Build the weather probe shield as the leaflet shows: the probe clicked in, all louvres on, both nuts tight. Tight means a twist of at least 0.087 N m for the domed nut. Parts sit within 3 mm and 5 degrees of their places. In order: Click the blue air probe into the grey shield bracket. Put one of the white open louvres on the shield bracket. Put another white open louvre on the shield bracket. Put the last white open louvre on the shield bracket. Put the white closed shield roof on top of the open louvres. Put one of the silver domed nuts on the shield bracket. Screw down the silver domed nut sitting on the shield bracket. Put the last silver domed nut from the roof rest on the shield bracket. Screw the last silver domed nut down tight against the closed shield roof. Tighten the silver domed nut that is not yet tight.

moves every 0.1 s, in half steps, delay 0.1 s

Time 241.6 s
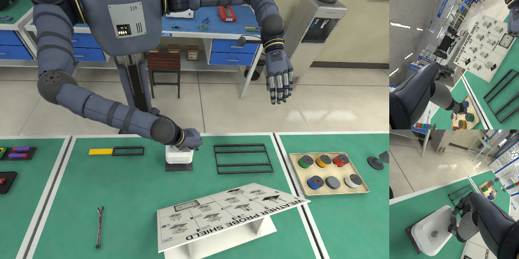C554 R507657344500600500585500552001t518534606i519555608m507545563r490542556l478541551e414594350 L577605369527590467516530594092t515506624i521399625m504400626r488399622l473403606e572567487

R500502497500536500500
R500502497500540500500
R499502496500540500500
R499502496500540500500
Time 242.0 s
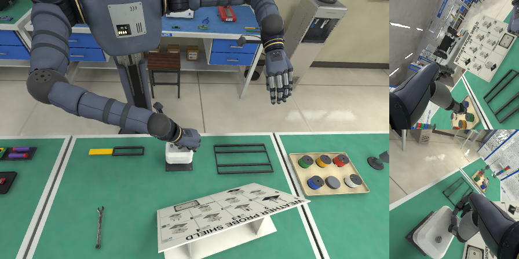C554 R507657344500600500596500529001t517534606i519555608m507545563r490542556l478541551e410592348 L577605369527590467516530594092t515506624i521399625m504400626r488399622l473403606e572567487

R500502497500540500500
R500502497500540500500
R500502497501540502500e499464496
R499502498501540502500
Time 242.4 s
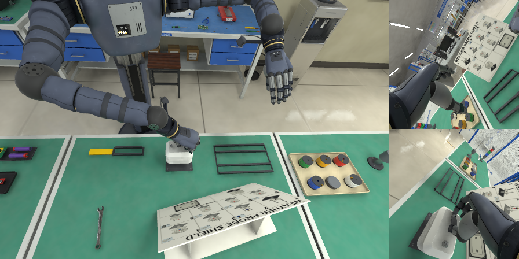C554 R507657344500600500600500501001t517534606i519555608m507545563r490542556l478541551e407586346 L577605369527590467516530594092t515506624i521399625m504400626r488399622l473403606e572567487

R499502498500540500500
R499502498500540500500t502515492i503485490r500501499
R499502498500540500500t503515491
R499502498501540502500t503516491i503484489
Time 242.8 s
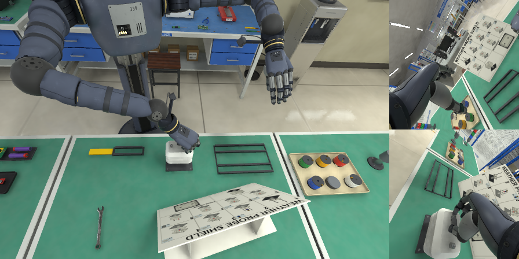C554 R507657343500600500596500472001t516534606i519555609m507545563r490542556l478541551e408582346 L577605369527590467516530594092t515506624i521399625m504400626r488399622l473403606e572567487

R499502498501540502500
R499502498501540502500
R499502498500540500500
R499502498500540500500e519508506
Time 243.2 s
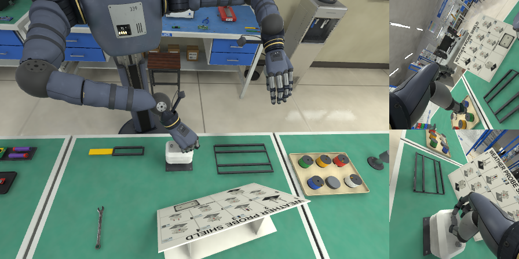C554 R507657343500600500584500446001t515534607i520555609m507545563r490543556l478541551e409584346 L577605369527590467516530594092t515506624i521399625m504400626r488399622l473403606e572567487

R499502498501542502500
R500502500501542502500
R500502500500540500500
R500502500500538500500t506516490
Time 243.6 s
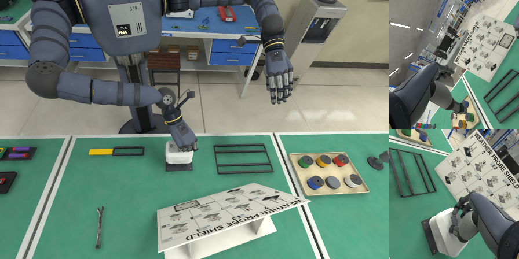C554 R506657343500600500564500423000t514534607i520555609m507545563r490543556l478541551e413586347 L577605369527590467516530594092t515506624i521399625m504400626r488399622l473403606e572567487

R500502500501532502500e526502508
R501502502501518502500
hold
hold
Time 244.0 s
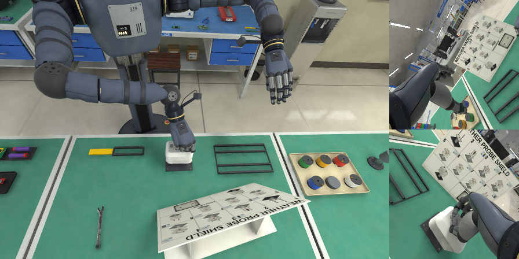C554 R506657343500600500549500413000t515535606i520554608m507545563r490543556l478541551e417587349 L577605369527590467516530594092t515506624i521399625m504400626r488399622l473403606e572567487

hold
R500500500500500500500
hold
Rt506517489i502485490
hold
R500500500500500500500
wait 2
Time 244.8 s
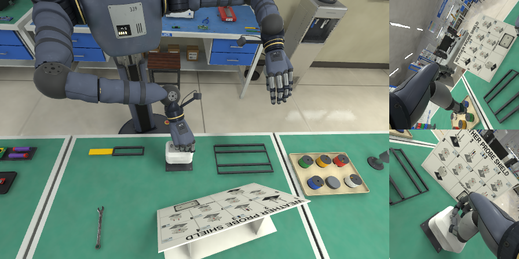C554 R506657343501600500548500413000t516535606i520554609m507545563r490543556l478541551e416587349 L577605369527590467516530594092t515506624i521399625m504400626r488399622l473403606e572567487

hold
Rt505513493i502489493
Rt501505498i500496498
Rt500499500i500501500
Rt500498500i500502500
Rt500496500i500504500
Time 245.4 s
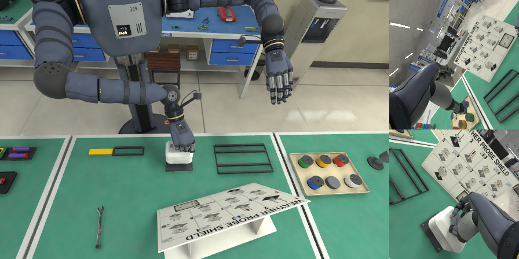C554 R506657343501600500549500413001t515534607i519555609m507545563r490543556l478541551e416587349 L577605369527590467516530594092t515506624i521399625m504400626r488399622l473403606e572567487

Rt500495500i500504500
Rt501494502i500507500m500499505r500499504l500499504
Rt502499500m500499506l500499503
Rt502502499i499503499m499500506r500498506l501498506
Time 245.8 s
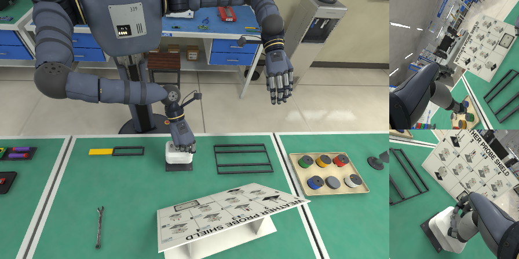C554 R506657343500600500549500413010t516528607i519561609m507544566r490542558l478541553e417587349 L577605369527590467516530594092t515506624i521399625m504400626r488399622l473403606e572567487

Rt501503499m499500506r500499503l501500503
R500500500500494500500m500499505l500500503
R503502500501462502500r500500502l500500502
R504502502501428502500m500500502
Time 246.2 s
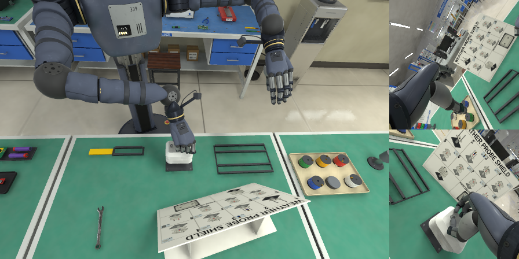C554 R506657343500600500553500415008t517530606i518563608m506543573r490541562l478540557e416587349 L577605369527590467516530594092t515506624i521399625m504400626r488399622l473403606e572567487

R503500500500414500500r500500502e459478485
R501500502500414500500r500500502l501500501
R501498502502424499500r500500502e482466493
R502498499502434499500
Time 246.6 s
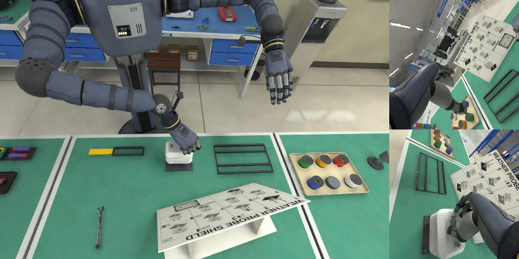C554 R507658343499600500592501460008t517531607i518563608m506543574r490541565l479540559e409583346 L577605369527590467516530594092t515506624i521399625m504400626r488399622l473403606e572568487

R503498498500444497500t500503500i500497500
R500500500500464497500t500505500i500495500l500499500
hold
Rt500498500i500495500
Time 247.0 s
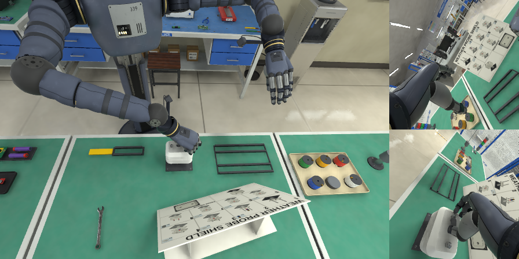C554 R507657343500600500600500492003t517533607i518560608m506543574r490540566l479539559e408581346 L577605369527590467516530594092t515506624i521399625m504400626r488399622l473403606e572567487

Ri500495500
Ri500495500
Rt500500499i500499499
Rt501506497i501495496m500500499r500500499
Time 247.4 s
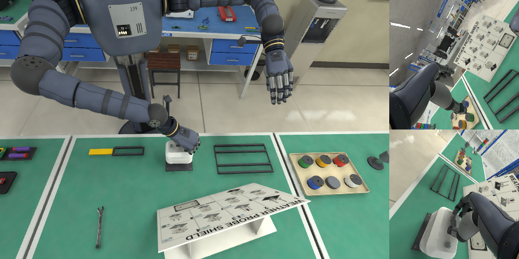C554 R507657343500600500600500492003t517531607i519555609m506543574r490540566l479539559e408581346 L577605369527590467516530594092t515506624i521399625m504400626r488399622l473403606e572567487

Rt501512494i502490493m500500497r500500497l501501498
R500500500t502516492i503486491
Rt502514493m500500497r500500497l501500497
Rt502515492i503485490m500500497r500500497l500500498
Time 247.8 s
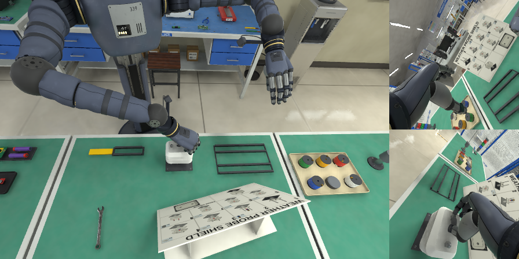C554 R507657343500600500600500492000t518534606i519555607m506543571r490541563l479540557e408581346 L577605369527590467516530594092t515506624i521399625m504400626r488399622l473403606e572567487

Rm500500497l500500498
Rm500500497r500500497l500500498
Rm500500497l501501498
hold
